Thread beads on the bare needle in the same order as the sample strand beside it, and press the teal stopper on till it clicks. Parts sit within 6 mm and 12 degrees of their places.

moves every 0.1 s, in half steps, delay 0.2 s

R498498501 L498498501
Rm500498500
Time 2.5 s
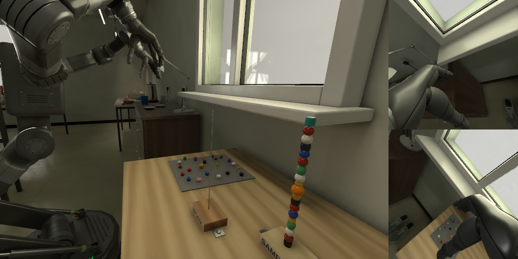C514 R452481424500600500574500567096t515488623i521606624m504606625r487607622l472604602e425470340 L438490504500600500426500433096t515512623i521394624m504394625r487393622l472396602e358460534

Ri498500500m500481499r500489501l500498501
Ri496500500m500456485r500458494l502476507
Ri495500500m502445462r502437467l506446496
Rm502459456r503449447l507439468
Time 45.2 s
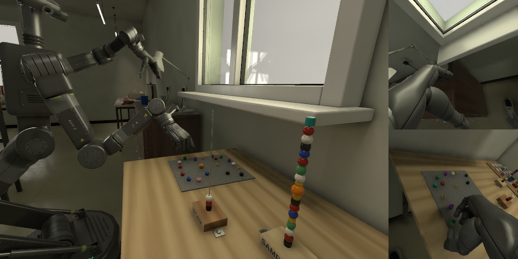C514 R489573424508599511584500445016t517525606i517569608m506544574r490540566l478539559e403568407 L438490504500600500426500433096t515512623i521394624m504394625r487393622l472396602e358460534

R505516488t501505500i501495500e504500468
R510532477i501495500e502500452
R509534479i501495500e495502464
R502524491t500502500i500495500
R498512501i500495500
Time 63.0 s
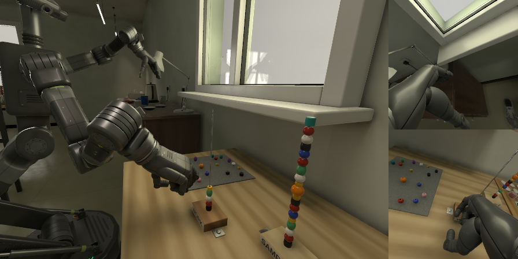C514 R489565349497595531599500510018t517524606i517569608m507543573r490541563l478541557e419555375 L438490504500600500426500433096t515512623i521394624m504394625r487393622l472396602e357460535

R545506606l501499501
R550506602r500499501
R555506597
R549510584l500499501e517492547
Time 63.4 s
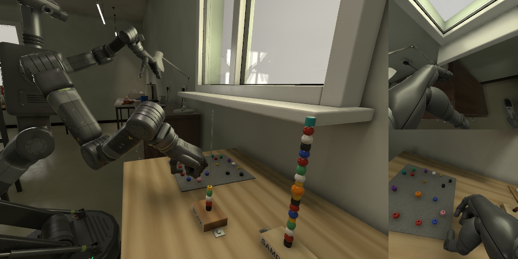C514 R498567371496595531599500511017t517524607i517569608m507543574r490541565l478540559e420558389 L438490504500600500426500433096t515512623i521394624m504394625r487393622l472396602e358460534

R541514570
R528516549
R516516529l501500500
R506510513
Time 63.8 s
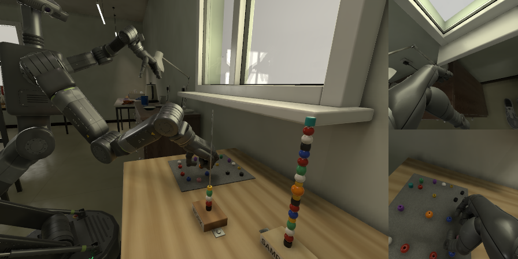C514 R508570388496595531599500511018t517524607i517569608m507544574r490540566l478539560e423557399 L438490504500600500426500433096t515512623i521394624m504394625r487393622l472396602e357460534

hold
R498498499
hold
R499500498t500503500i500497500
R509516495t501505500i501495500
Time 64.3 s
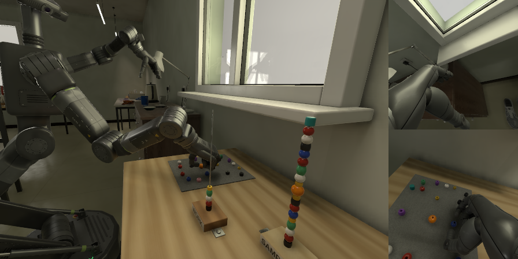C514 R510572390497595531599500511018t517524607i517569608m507544574r490540566l479539559e423557401 L438490504500600500426500433096t515512623i521394624m504394625r487393622l472396602e358460534

R518532491i501495500
R515534494i500495500
R505524497t500502500i500495500
R498512501i501495500
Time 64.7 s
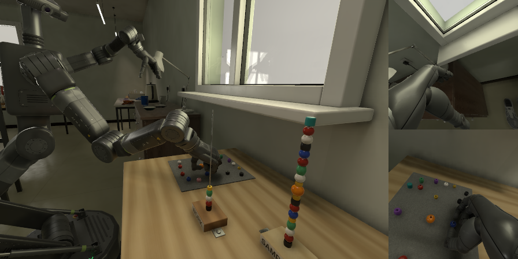C514 R512576389496595531599500511011t518528607i518565608m507544574r490540566l479539559e424557400 L438490504500600500426500433096t515512623i521394624m504394625r487393622l472396602e358460534

R498504501t500503500i501495500
R498500501t500503500i501495500
R498498501t500502500i500499500
Rt500501498i500498498r500500499l500500499
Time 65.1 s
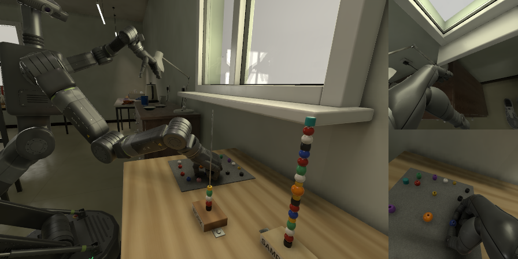C514 R513580389497595531599500511006t518530607i518559608m507544574r490540566l479539559e423557399 L438490504500600500426500433096t515512623i521394624m504394625r487393622l472396602e357460534

Rt500502498i500497498m500500497r500500497l500500497
Rt500503498i500496498
Rm500500497r500500497
Rm500500497r500500497l501501498
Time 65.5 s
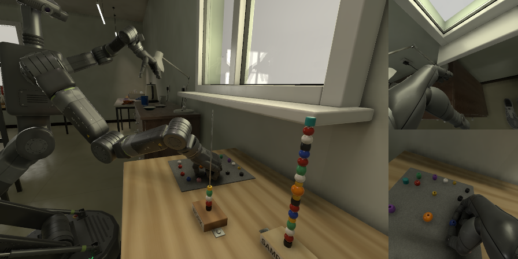C514 R513580389497595531599500511005t518532606i518558608m507544573r490540565l479539558e423557399 L438490504500600500426500433096t515512623i521394624m504394625r487393622l472396602e358460534

R496496501m500500497l501501498
R498486501m500500497r500501498l500501498
R498472499
R499444490
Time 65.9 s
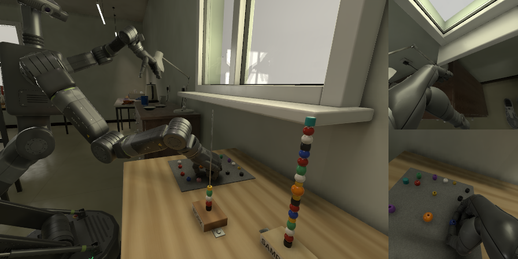C514 R513580389497595531599500511003t518533606i518558608m507544569r490540561l479540555e423557399 L438490504500600500426500433096t515512623i521394624m504394625r487393622l472396602e358460534

R499420482m500501499r500501499l500500499
R502400470e542464480
R504394460
R505396451
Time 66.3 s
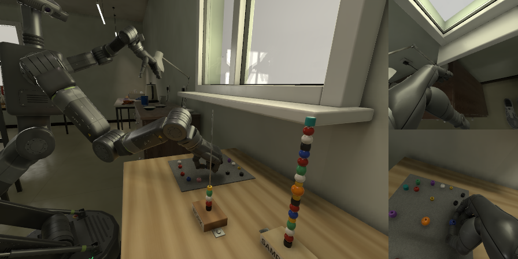C514 R513571387497595531599500510003t518533606i518558608m507544567r490541560l478541554e426555398 L438490504500600500426500433096t515512623i521394624m504394625r487393622l472396602e357460534

R506400445
R507400440
R508402438
R508406436
